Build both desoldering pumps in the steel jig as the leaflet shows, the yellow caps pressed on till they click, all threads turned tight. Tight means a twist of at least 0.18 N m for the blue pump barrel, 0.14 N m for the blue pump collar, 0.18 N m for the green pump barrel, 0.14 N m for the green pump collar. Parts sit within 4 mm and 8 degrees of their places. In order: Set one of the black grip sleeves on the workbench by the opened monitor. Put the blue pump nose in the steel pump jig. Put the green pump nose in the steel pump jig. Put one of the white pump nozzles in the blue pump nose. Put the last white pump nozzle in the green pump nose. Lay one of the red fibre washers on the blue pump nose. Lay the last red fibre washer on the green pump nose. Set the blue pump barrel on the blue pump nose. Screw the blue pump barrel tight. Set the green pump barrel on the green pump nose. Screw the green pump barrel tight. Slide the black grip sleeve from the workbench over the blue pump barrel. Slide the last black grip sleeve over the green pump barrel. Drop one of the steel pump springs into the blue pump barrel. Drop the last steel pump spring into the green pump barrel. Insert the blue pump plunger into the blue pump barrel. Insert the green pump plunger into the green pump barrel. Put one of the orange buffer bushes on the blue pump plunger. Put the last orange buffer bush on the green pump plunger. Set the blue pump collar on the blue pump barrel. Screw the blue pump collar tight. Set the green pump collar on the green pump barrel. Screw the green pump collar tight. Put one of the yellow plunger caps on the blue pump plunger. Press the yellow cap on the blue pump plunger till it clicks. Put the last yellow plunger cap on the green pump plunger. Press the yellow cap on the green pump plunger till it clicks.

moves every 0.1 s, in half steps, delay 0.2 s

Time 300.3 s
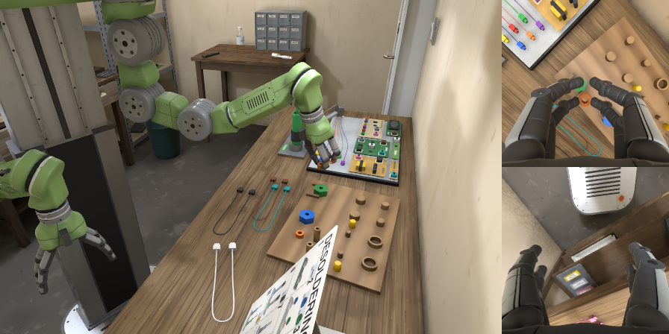C531 R396646388500600500578500562126t518426647i518574647m482574647r482426647e333605427 L550618469531594513541499409000t519510644i518494643m482485647r482515646e462591475

L497452602501486502500i500502499
L497452602501486502500t500505502i500493503m500505498r500494498
L499452601502486499500t500506502i500492503r500496499
L499452601502486499500t500504501i500495502m500507498r500493498
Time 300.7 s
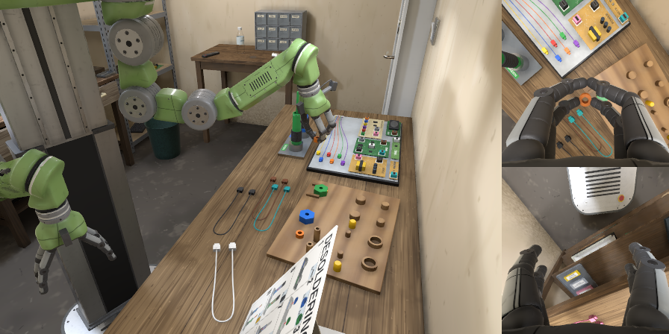C531 R396646388500600500578500562126t518426647i518574647m482574647r482426647e333605427 L550608491529594517551500414000t519510644i518494643m482485647r482515646e464586482

L496452600500486500500t500497498i500504498m500513495r500487495
L496450600500484500500t500494497i500509496m500516493r500485493
L498450599503484501500t500495498m500515494r500485494
L498452599503486501500i500504498
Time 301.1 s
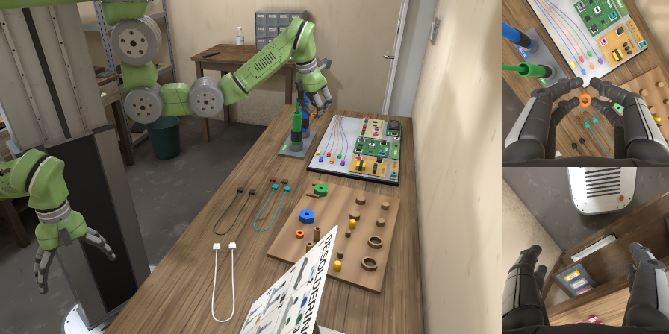C531 R396646388500600500578500562126t518426647i518574647m482574647r482426647e333605427 L550599510528594519558499419004t519511644i518492644m482485646r482515646e468579489

L497458602502486499500
L498466607500486500500t500505502i500493503m500505498r500495498
L497478605500486500500i500492504m500504499r500496499
L497492602502486499500t500503502i500495502m500507498r500493498
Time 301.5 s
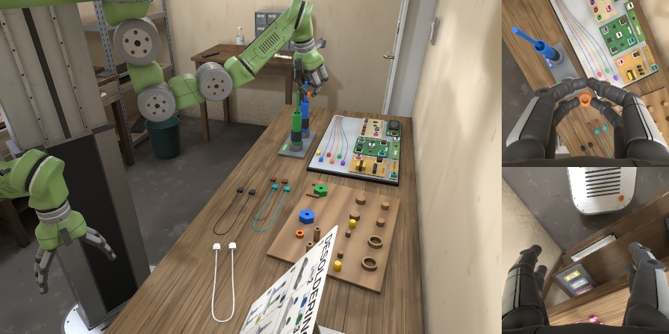C531 R396646388500600500578500562126t518426647i518574647m482574647r482426647e333605427 L550590532525594522567500426000t519509643i518495642m482485646r482515646e473571499

L497502589502486499500t500497499i500504498m500513495r500487495
L498502565502490499500t500494498i500509496m500516494r500485494
L498502538502494499500i500507497m500515494
hold
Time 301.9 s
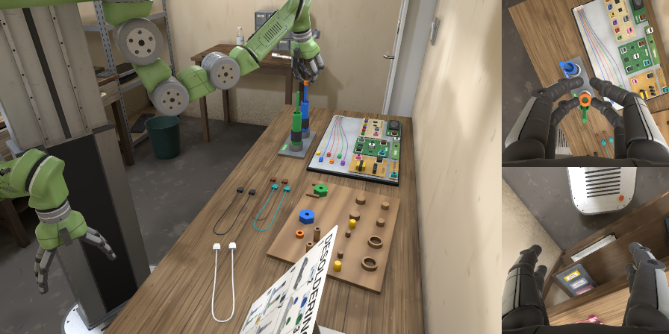C531 R396646389500600500578500562126t518426647i518574647m482574647r482426647e333605427 L550589553522594524574500433003t519511644i518492643m482485646r482515646e476568508

hold
Lt500505501i500493502m500505498r500495498
Lt500506502i500492503m500504499r500496499
Lt500503501i500496502m500507498r500493498
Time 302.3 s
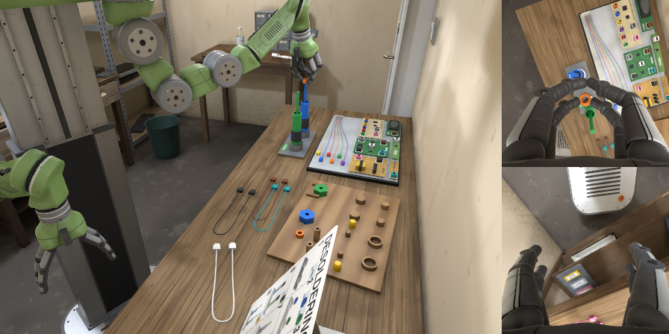C531 R396646388500600500578500562126t518426647i518574647m482574647r482426647e333605427 L550589556522594525575500434000t519509644i518495642m482485646r482515646e476568509

L499498507t500496499i500505498m500513495r500487495
L502498524t500494498i500508497m500515494r500485494
L505500541i500507497r500485494
L507500549
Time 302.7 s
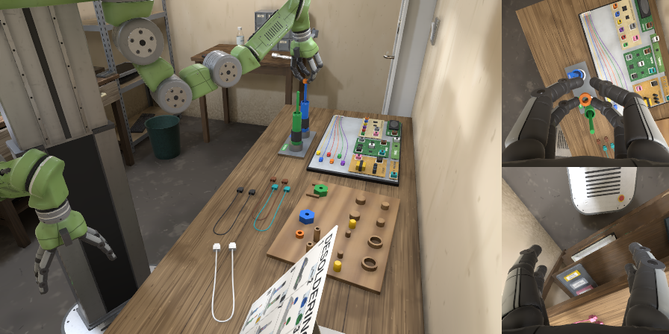C531 R396646388500600500578500562126t518426647i518574647m482574647r482426647e333605427 L550589558522594526575501434002t519511644i518492643m482485646r482515646e477567510

L506500547i500502499
L501506531t500504501i500495502m500507497r500493498
L499508514t500506502i500492503m500504499r500496499
Lt500504501i500494502m500505498r500495498
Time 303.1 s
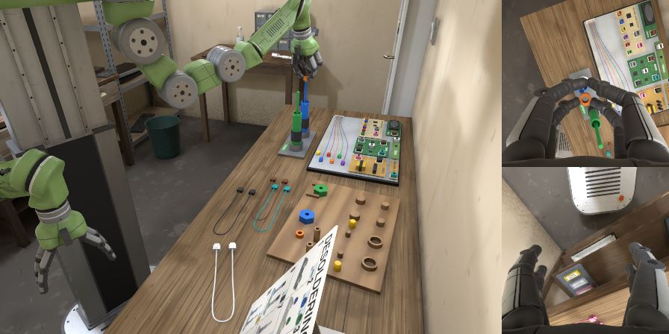C531 R396646389500600500578500562126t518426647i518574647m482574647r482426647e333605427 L552591568522594525575500434000t519510644i518495642m482485646r482515646e479565516

Lt500498499i500502499m500511496r500489496
Lt500494498i500508497m500515494r500485494
Li500508497
hold
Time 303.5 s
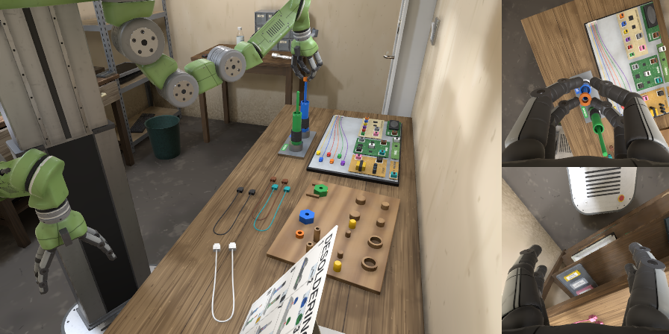C531 R396646388500600500578500562126t518426647i518574647m482574647r482426647e333605427 L552591568522594526575500434005t519512644i518491644m482485646r482515646e479566516

L498504501i500502499
L497508499t500504502i500495502m500507498r500493498
L497516499t500506502i500492503m500504499r500496499
L499522498t500502501i500497501m500508497r500492497
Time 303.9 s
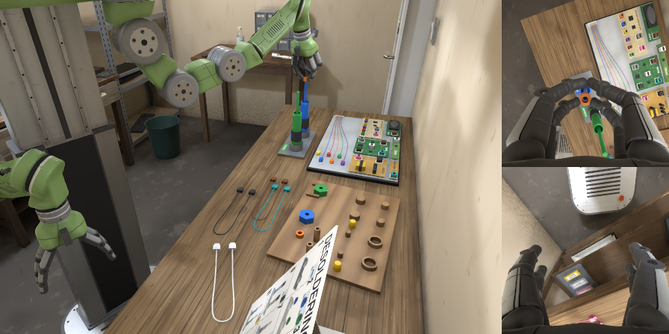C531 R396646388500600500578500562126t518426647i518574647m482574647r482426647e333605427 L552592569522594526575500434000t519509644i518495642m482485646r482515646e479567516

L497536499t500496498i500505498m500514494r500486494
L497550499i500508497m500515494r500485494
L497558499t500496498
L500554500i500503498
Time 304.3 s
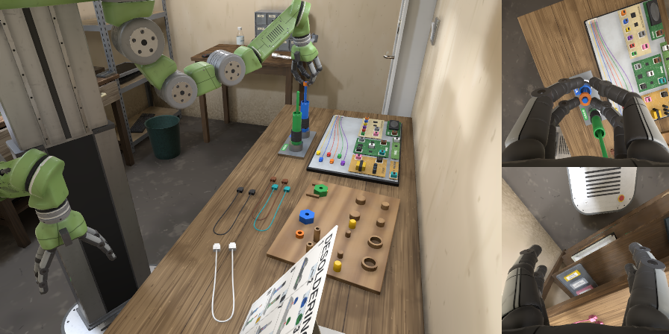C531 R396646388500600500578500562126t518426647i518574647m482574647r482426647e333605427 L552599568522594526575500434001t519510644i518493643m482485646r482515646e478572515

L499542498t499500500i500499500m500512495r500488495
L497526499t500506502i500492503m500504499r500496499
L497516499t500505502i500493503m500505498r500495498
L497510499t501500500i500501500m500511496r500489496
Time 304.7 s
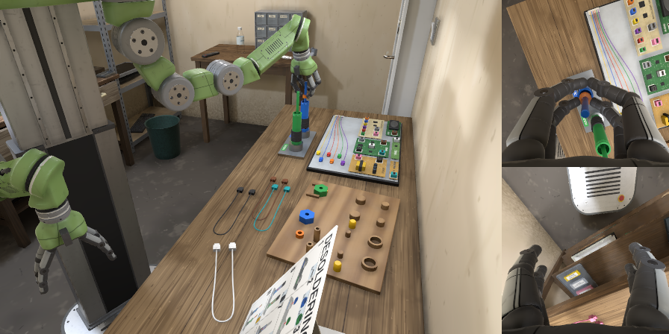C531 R396646388500600500578500562126t518426647i518574647m482574647r482426647e333605427 L552609568522594526575501434000t518509643i518495642m482485646r482515646e477577514

Lt500494498i500507497m500515494r500485494
L497500499
hold
Lt500499499
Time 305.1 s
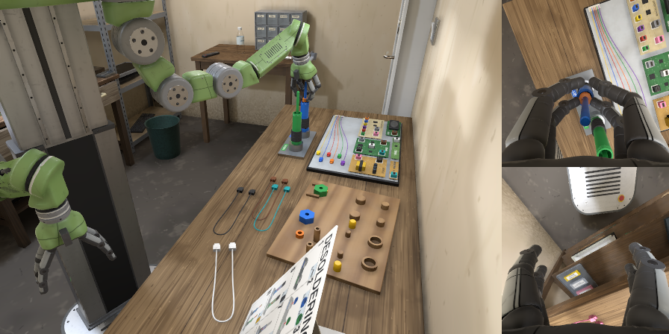C531 R396646388500600500578500562126t518426647i518574647m482574647r482426647e333605427 L552611568522594526575500434000t519509644i518494643m482485646r482515646e477578514

Lt500502500i500498500m500510496r500490496
Lt500504501i500495501m500507497r500493497
Lt500509502i500488503m500499499r500501499
Lt500512503i500484504m500492500r500507500
Lt500511502i500486503m500491500r500508500
Lm500492501r500508501
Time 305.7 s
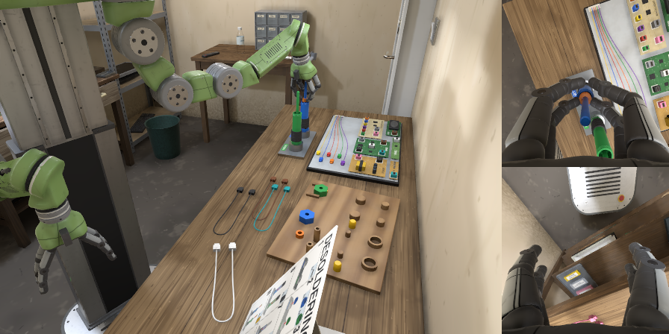C531 R396646388500600500578500562126t518426647i518574647m482574647r482426647e333605427 L552611568522594526575500434011t518515645i518488644m482484646r482516646e476578514

Lm500496501r500504501
hold
hold
Lm500501500
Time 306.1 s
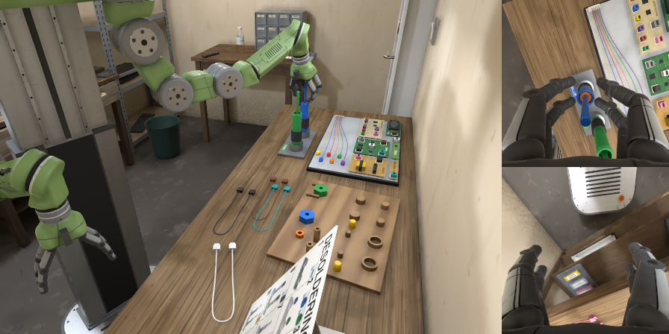C531 R396646388500600500578500562126t518426647i518574647m482574647r482426647e333605427 L552611568522594526575500434031t518524646i518477646m482476647r482524647e476578514

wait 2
L497476499
L497450499
L498422492499502498500
L496408480499504498500
L493410458502510499500
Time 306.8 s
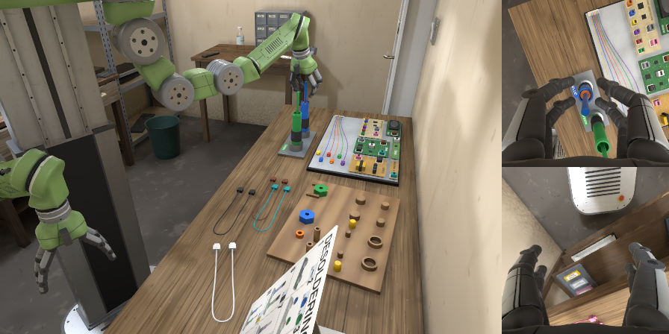C531 R396646388500600500578500562126t518426647i518574647m482574647r482426647e333605427 L552602568522594525575500434031t518524646i518477646m482476647r482524647e477574515

L487424436502514499500
L485448415500518500500
L483470400500522500500
L485488394500524500500
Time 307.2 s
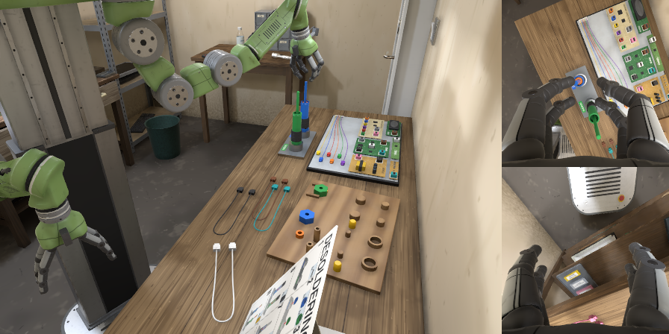C531 R396646388500600500578500562126t518426647i518574647m482574647r482426647e333605427 L550586555526593524568500427031t518524646i518477646m482476647r482524647e476567509

L484500392500526500500
L482512393500526500500
L483522395500524500500
L484532397498522501500
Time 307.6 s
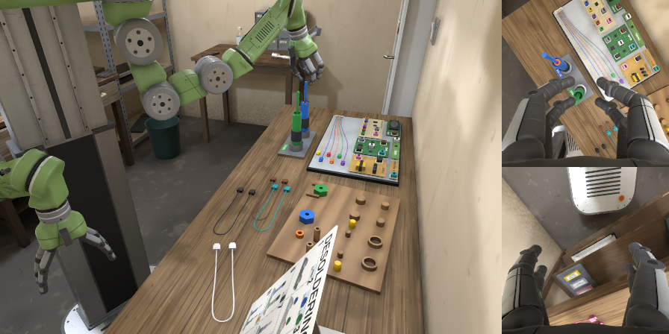C531 R396646388500600500578500562126t518426647i518574647m482574647r482426647e333605427 L547586530532593519551500414031t518524646i518477646m482476647r482524647e468571498

L485540399497524499500
L484544401499524498500
L482544402499522498500
L482544402499522498500
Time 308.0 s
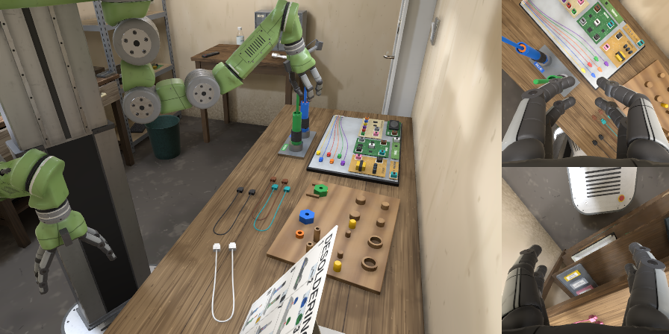C531 R396646388500600500578500562126t518426647i518574647m482574647r482426647e333605427 L544593511535593514538500407031t518524646i518477646m482476647r482524647e460579489

L485544403500524500500
L485544403498522501500
L485544403497522499500
L483544404499522498500
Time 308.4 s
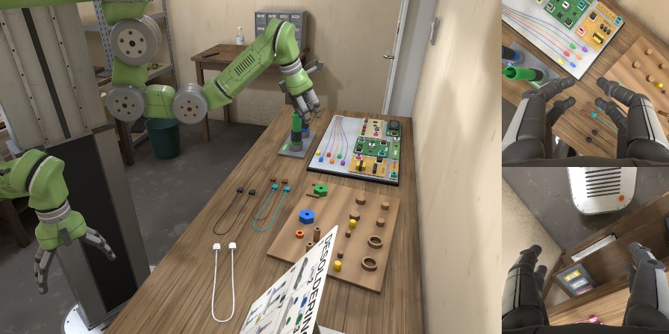C531 R396646388500600500578500562126t518426647i518574647m482574647r482426647e333605427 L541603489538592508522500403031t518524646i518477646m482476647r482524647e453587483

L483544404499522498500
L483544404499522498500
L485542403499524498500
L486542405499524498500
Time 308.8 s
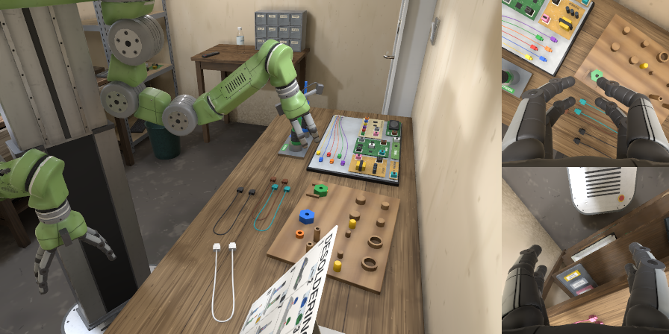C531 R396646388500600500578500562126t518426647i518574647m482574647r482426647e333605427 L538614465540592501504500400031t518524646i518477646m482476647r482524647e448594478

L486542405499522498500
L484544406499522498500
L483542404497524499500
L486542405496522497500
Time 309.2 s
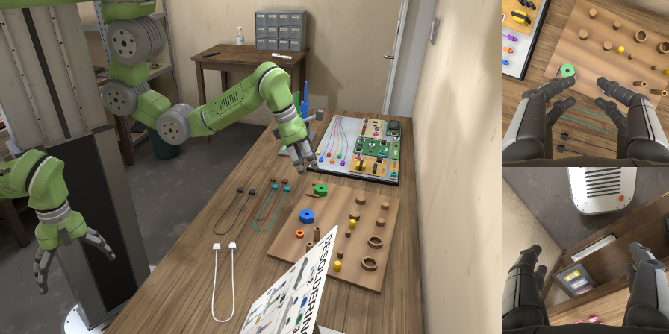C531 R396646388500600500578500562126t518426647i518574647m482574647r482426647e333605427 L535622447540591496489500401031t518524646i518477646m482476647r482524647e445599475

L486542405498522497500
L485540408499522498500
L487538416499520498500
L489530435499516498500
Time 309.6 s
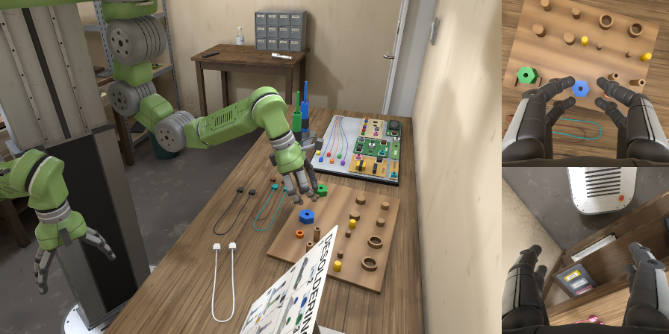C531 R396646388500600500578500562126t518426647i518574647m482574647r482426647e333605427 L532632426540591489473500404031t518524646i518477646m482476647r482524647e445602470

L492520456497512499500
L497506479497506499500
hold
L498498501
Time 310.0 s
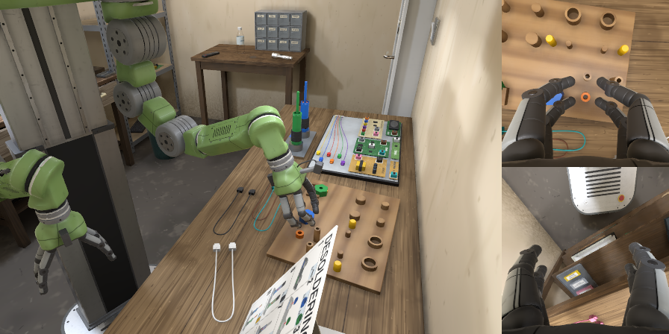C531 R396646388500600500578500562126t518426647i518574647m482574647r482426647e333605427 L531637415539591485464500407031t518524646i518477646m482476647r482524647e446603467

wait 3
L499498503
hold
L499498503
hold
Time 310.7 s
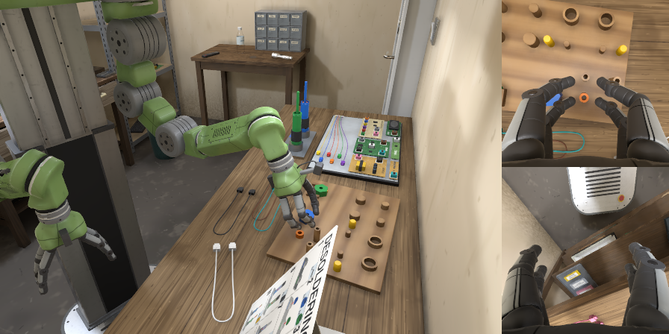C531 R396646388500600500578500562126t518426647i518574647m482574647r482426647e333605427 L531637415540591485464500407031t518524646i518477646m482476647r482524647e446603468

hold
hold
L497516502
L497534504
L499544503
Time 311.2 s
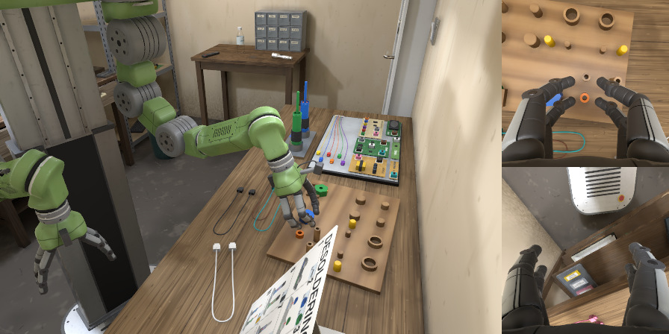C531 R396646388500600500578500562126t518426647i518574647m482574647r482426647e333605427 L531637415540590484464500407031t518524646i518477646m482476647r482524647e446604468

L499542503
L498534501
L498522501
hold
